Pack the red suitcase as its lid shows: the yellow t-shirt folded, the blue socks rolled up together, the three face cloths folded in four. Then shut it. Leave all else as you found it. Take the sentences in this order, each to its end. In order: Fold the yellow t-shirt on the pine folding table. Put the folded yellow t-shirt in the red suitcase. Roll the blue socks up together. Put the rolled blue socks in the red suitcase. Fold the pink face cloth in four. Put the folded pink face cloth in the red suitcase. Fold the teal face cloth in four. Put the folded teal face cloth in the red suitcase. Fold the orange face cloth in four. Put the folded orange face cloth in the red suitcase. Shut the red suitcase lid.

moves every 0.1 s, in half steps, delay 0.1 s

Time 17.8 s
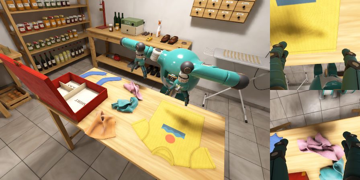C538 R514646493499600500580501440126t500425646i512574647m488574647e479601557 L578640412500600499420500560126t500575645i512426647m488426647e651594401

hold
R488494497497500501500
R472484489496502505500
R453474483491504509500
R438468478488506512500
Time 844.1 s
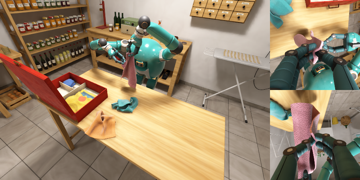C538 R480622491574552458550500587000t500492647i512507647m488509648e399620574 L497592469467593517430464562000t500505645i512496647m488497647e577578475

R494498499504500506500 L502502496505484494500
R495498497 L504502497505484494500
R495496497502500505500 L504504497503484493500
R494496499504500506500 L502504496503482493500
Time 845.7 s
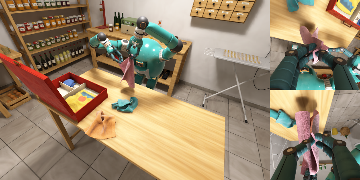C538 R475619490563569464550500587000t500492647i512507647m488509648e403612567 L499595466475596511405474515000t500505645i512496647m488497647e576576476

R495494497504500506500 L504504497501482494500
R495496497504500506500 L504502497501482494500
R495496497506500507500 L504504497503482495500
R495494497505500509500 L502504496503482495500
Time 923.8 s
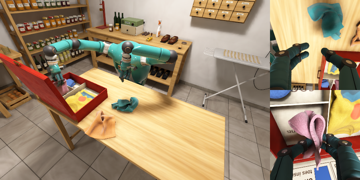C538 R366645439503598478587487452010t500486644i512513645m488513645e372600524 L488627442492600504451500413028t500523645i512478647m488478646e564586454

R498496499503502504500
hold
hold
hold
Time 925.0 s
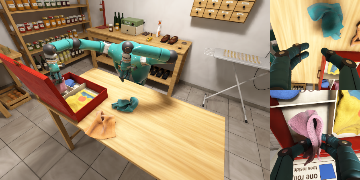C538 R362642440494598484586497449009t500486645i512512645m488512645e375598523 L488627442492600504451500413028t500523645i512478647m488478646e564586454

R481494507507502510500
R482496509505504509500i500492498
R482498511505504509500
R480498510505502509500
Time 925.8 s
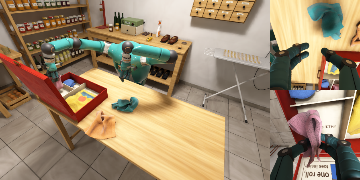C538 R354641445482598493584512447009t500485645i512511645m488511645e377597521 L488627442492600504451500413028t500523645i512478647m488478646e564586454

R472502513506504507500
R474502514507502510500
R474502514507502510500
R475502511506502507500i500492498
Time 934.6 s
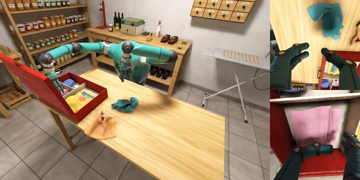C538 R354659442496600492587499451033t500524611i512574647m488574647e375607519 L488627442492600504451500413028t500523645i512478647m488478646e564586454

R497538496505500498500t500500503
R497530496
R499522497
R500512500
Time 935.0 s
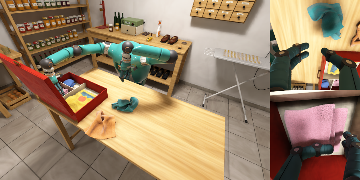C538 R354667441497600495587500451032t500524613i512574647m488574646e377612516 L488627442492600504451500413028t500523645i512478647m488478646e564586454

hold
hold
hold
R498502499
R498504499
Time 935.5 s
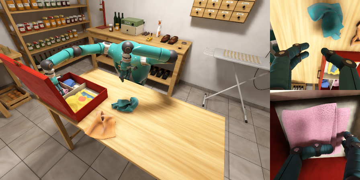C538 R354669441497600495587500451032t500524613i512574647m488574646e376613516 L488627442492600504451500413028t500523645i512478647m488478646e564586454

R500506500501502498500
R499508502
R499510502
R497510501
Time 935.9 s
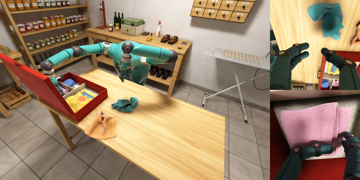C538 R353670441498600495587499450032t500524613i512574647m488574646e377614516 L488627442492600504451500413028t500523645i512478647m488478646e564586454

R497508501
R500508500502500501500
R500506500
R500506500
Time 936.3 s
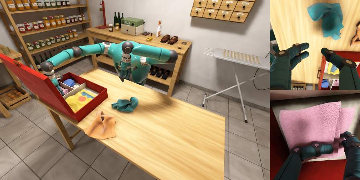C538 R353672441498600496587500450033t500524613i512574647m488574646e377615515 L488627442492600504451500413028t500523645i512478647m488478646e564586454

R500500500
hold
hold
hold
hold
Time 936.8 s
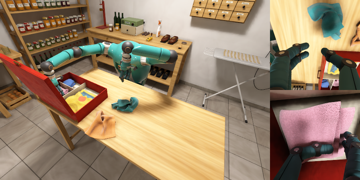C538 R353672441498600496587500450033t500524613i512575646m488574646e377615515 L488627442492600504451500413028t500523645i512478647m488478646e564586454

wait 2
R499502502
R496502503
R494502504
R491502505
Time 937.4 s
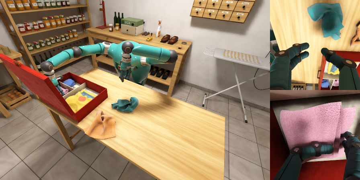C538 R353672442498600496587500450033t500524613i512575646m488574646e377615515 L488627442492600504451500413028t500523645i512478647m488478646e564586454

R489502506
R489502506
R489502506500500500500
R491500505
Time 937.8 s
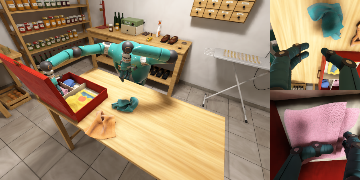C538 R351672443498600496587500451034t500524613i512576646m488575646e376615516 L488627442492600504451500413028t500523645i512478647m488478646e564586454

R491502505
R491502505
R491502505
R491502505
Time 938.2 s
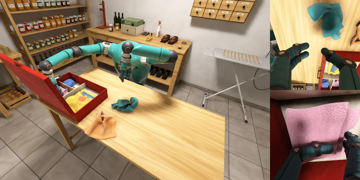C538 R349672444498600495587499451034t500524613i512576646m488575646e375615517 L488627442492600504451500413028t500523645i512478647m488478646e564586454

R492502503
R494502504
hold
hold
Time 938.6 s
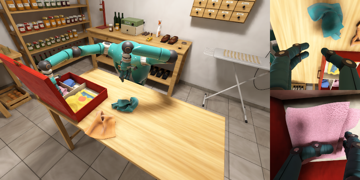C538 R348672445498600495587499451034t500524613i512576646m488575646e374615517 L488627442492600504451500413028t500523645i512478647m488478646e564586454

R500500500500500500500
R504496497
R507490494501498503500
R513482491500498504500
R516476490498500504500
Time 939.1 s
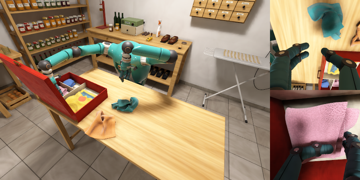C538 R348671444498600496587500451033t500524613i512575646m488575646e375615517 L488627442492600504451500413028t500523645i512478647m488478646e564586454

R514474493
R512474497497500501500
R510472498497500501500
R509472500497500501500
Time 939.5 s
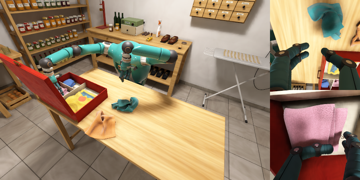C538 R352665443496600494587501451033t500524613i512575647m488575646e375611518 L488627442492600504451500413028t500523645i512478647m488478646e564586454

R508472502496500503500
R505472503496500503500
R504470502497500501500
R505472503497500501500
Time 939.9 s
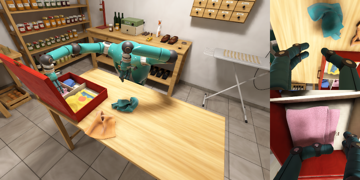C538 R353660443494599492587501451033t500524613i512574647m488575646e374608520 L488627442492600504451500413028t500523645i512478647m488478646e564586454

R505472503495500502500
R505470503495500502500
R503470504496500503500
R505472503496500503500
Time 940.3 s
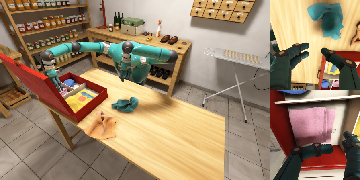C538 R354653443493599489587500451033t500524613i512574647m488575646e372605522 L488627442492600504451500413028t500523645i512478647m488478646e564586454

R503476504497500501500
R503482504
R502490501
hold
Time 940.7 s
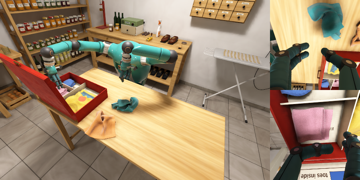C538 R354648444492599487587500451033t500524613i512574647m488575646e372603524 L488627442492600504451500413028t500523645i512478647m488478646e564586454

hold
hold
R510484507497494501500t500485517i500495500m500495500e492486516
R523466513495486502500t500453532i500488500m500487500e487474529
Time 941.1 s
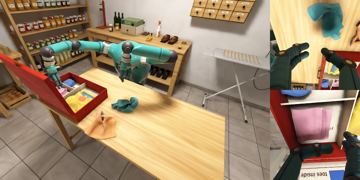C538 R355648444492599487587500451033t500524613i512574647m488575646e372603524 L488627442492600504451500413028t500523645i512478647m488478646e564586454

R533450520492478503500i500488500m500488500
R538446522492474503500t500470514i500489500m500488500
R540450523492474503500i500489500m500488500
R541460521493474501500i500489500m500488500
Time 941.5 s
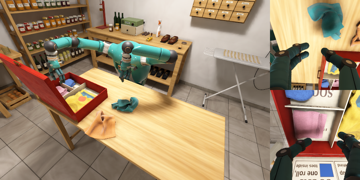C538 R361638447492598481593500464062t500481645i512561647m488560647e368597531 L488627442492600504451500413028t500523645i512478647m488478646e564586454

R539470520497472501500i500489500m500488500
R537476520500472500500i500489500m500488500
R538482518502472501500i500489500m500488500
R538484518503472499500i500489500m500488500
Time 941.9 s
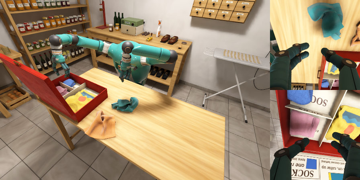C538 R370631451496597476599501483051t500478645i512547647m488545647e366595537 L488627442492600504451500413028t500523645i512478647m488478646e564586454

R538486518504472500500i500488500m500488500e501490507
R536488517504472500500i500488500m500488500e502490505
R536488517503472499500i500488500m500488500e500494504
R536490517502472501500i500488500m500495500e501494503
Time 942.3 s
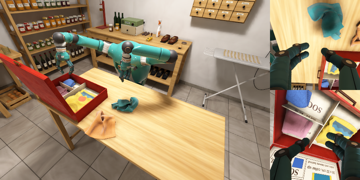C538 R378628455500598478600501504037t500478645i512533647m488531647e366593538 L488627442492600504451500413028t500523645i512478647m488478646e564586454

R536490517502472501500i500494500m500495500
R534492516504472500500t500501500i500499500m500499500
R532494517504472500500t500504499i500498499m500496499
R532498517502472501500t500499500i500497500m500497500
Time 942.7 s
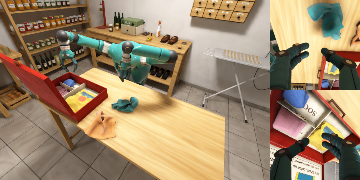C538 R386626459504598481597501525028t500478645i512524647m488524647e366592539 L488627442492600504451500413028t500523645i512478647m488478646e564586454

R530498516502472501500t500499500
R529498518504472500500
R529500518504472502500
R527502517504472502500
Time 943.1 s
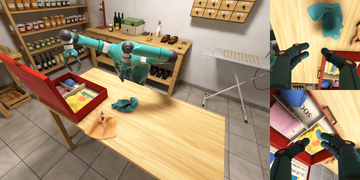C538 R393625463508599485588501547025t500478645i512521647m488521647e366592539 L488627442492600504451500413028t500523645i512478647m488478646e564586454

R525502518504472502500e501494503
R525500518502472501500
R525500518501472503500
R525502518503472504500
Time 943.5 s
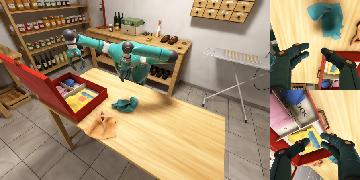C538 R398625467509599488578501563025t500478645i512521647m488521647e366591539 L488627442492600504451500413028t500523645i512478647m488478646e564586454

R526502516504472502500
R524502515504474502500
R521504516504474502500
R520504518502472501500
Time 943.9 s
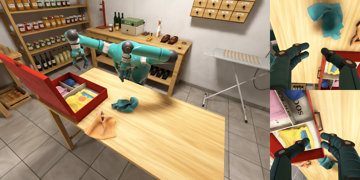C538 R404626471509599492562501579025t500478645i512521647m488521647e366592538 L488627442492600504451500413028t500523645i512478647m488478646e564586454

R516504514502478501500
R510502511501484503500
hold
R502500501500498500500
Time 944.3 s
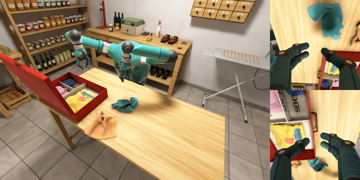C538 R407626474509599494550500587025t500478645i512521647m488521647e366592538 L488627442492600504451500413028t500523645i512478647m488478646e564586454

hold
hold
B500501500
B499505500
B497510500
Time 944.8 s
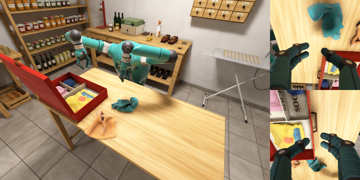C538 R407626474509599494549500587025t500478645i512521647m488521647e366592538 L488627442492600504451500413028t500523645i512478647m488478646e564586454

B495515500
B494520500
B493525500
B492529500
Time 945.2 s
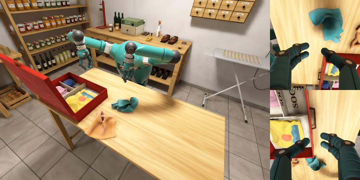C538 R414627472509599494549500587025t500478645i512521647m488521647e375592536 L496627441492600504451500413028t500523645i512478647m488478646e573586451

B491532500
R502500501 B491534500
B490536500
B490537500
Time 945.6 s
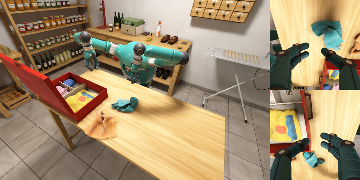C538 R427626469509599494549500587025t500478645i512521647m488521647e386592533 L508627437492600504451500413028t500523645i512478647m488478646e584586449

B490537500
B490536500
B490534500
B490532500
